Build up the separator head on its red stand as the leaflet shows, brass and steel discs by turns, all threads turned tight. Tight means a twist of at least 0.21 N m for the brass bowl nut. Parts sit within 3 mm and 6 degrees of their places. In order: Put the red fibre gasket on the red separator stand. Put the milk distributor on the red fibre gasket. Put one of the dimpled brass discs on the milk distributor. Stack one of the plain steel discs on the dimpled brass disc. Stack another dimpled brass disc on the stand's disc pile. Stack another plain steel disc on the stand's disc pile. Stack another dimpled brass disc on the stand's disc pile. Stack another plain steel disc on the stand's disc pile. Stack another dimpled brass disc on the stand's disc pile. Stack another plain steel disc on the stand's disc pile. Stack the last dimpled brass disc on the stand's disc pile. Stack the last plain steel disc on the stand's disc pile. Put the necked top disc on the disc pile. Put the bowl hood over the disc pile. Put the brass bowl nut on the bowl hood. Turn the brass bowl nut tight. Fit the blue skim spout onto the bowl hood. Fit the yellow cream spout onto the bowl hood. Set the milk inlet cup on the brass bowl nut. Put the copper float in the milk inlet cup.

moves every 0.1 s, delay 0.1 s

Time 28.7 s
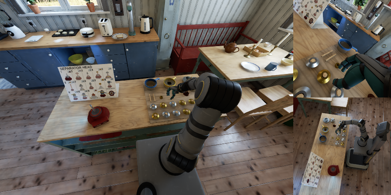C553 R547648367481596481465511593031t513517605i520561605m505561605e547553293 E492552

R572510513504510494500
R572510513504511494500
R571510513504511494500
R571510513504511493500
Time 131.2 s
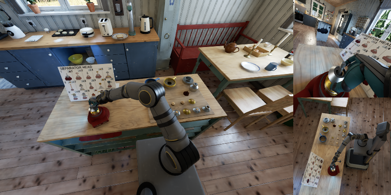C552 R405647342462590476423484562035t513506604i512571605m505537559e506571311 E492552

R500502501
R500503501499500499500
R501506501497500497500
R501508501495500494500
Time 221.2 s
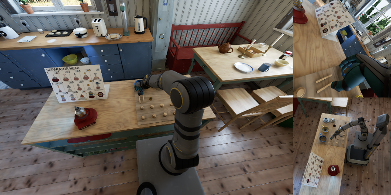C552 R492638374502600506438497578045t512510604i520568606m506568605e532549291 E492552

R570509525499512500500e515505511
R570509525499513500500
R570509525499513500500
R570509525499513500500
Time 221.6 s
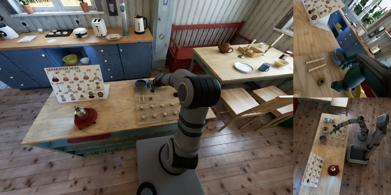C552 R514641381501600504449497586045t512510604i520568606m506568605e538550295 E492552

R570509525499512500500
R570509525499512500500
R570509525499512501500
R570509525500512501500
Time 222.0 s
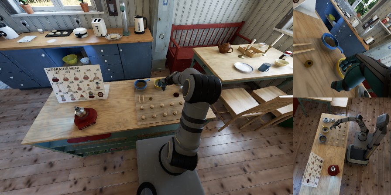C552 R534644388501600503460498591045t512510604i520568606m506568605e544554301 E492552

R570509525500512501500
R570509525500512500500
R569509525499512500500
R569510525499512500500
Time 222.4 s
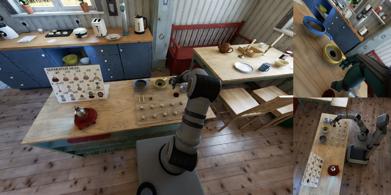C552 R559647397500600502474499596045t512510604i520568606m506568605e551560307 E492552

R569510525499512500500
R569510524500512500500
R562508522500511500500
R553507519500510500500
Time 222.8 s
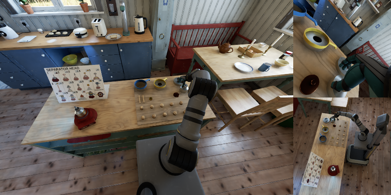C552 R582650405500600500487500599045t512510604i520568606m506568605e557571315 E492552

R534505513
R518503507
hold
hold
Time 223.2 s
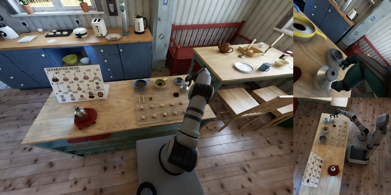C552 R595652410500600499495501600045t512510604i520568606m506568605e562582319 E492552

hold
hold
hold
R500499500
R499499500
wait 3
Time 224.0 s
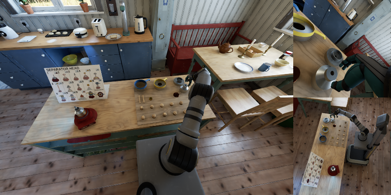C552 R595652410500600500496500600045t512510604i520568606m506568605e562582319 E492552

hold
R496506500
R492514500
R490520500
R492521500500501500500
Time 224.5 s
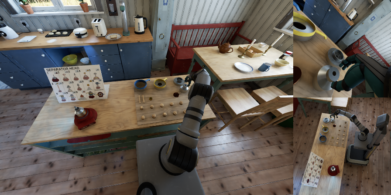C552 R594655410500600500496500600045t512510604i520568606m506568605e562582320 E492552

R496516500
hold
hold
hold
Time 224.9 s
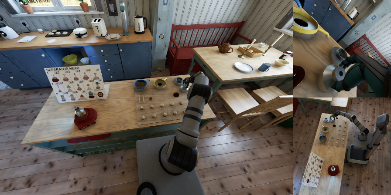C552 R592660410500600500496500600045t512510604i520568606m506568605e562583320 E492552

hold
Rt500506500i500495500m500495500
hold
Rt500506500i500495500m500495500
Rt500505500i500494500m500495500
Rt500499500i500494500m500495500
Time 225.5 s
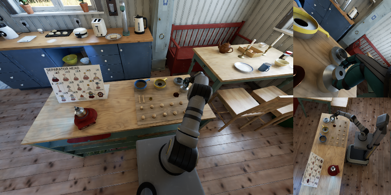C552 R593660410500600500496500600036t513515605i520564606m506564605e562583320 E492552

Rt500502499i500498499m500499499
Rt501510498i500497499m500497499
Rt502518496i499495498m499495498
Rt501518496i499493498m499493498
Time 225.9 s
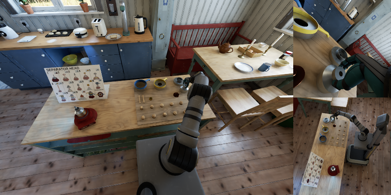C552 R593660410500600500496500600034t513515604i520561605m506562605e562583320 E492552

Ri499491499m500492498
Rt501516497i499491499m500492498
hold
hold
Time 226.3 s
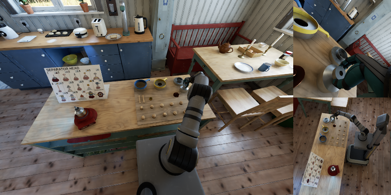C552 R593660410500600500496500600032t512517604i520561606m505562605e562583320 E492552

hold
R498491499
R494483497
R484473492
R473469486e479463487
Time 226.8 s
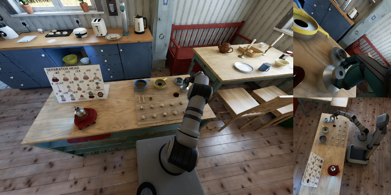C552 R592658410500600500496500600032t512517604i520561606m505562605e561582320 E492552

R460467481
R450467476
R444470473
R441472471
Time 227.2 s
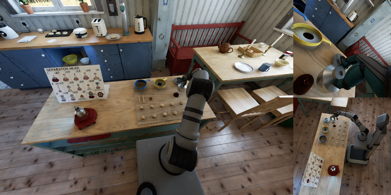C552 R577650407500600500496500600032t512517604i520561606m505562605e551571316 E492552

R440475471
R439477471
R439479471
R439480471
